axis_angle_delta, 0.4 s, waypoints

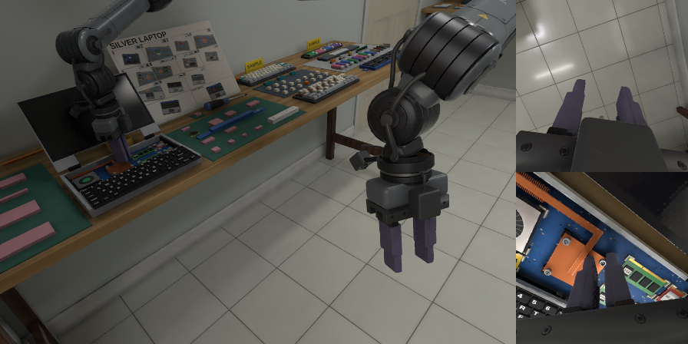R 576 -401 28, 0 0 -100, -86 -51 0, 13. L 646 334 69, 21 22 -95, 72 -69 0, 41. Base. Camera 1020 337 446, -69 -47 -55, -51 86 -8

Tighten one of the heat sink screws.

right position: 0.0 0.0 0.1; rotation: 0.00 0.00 1.00 50.4
left position: 0.0 0.0 0.0
base: 0.0 0.0 0.0
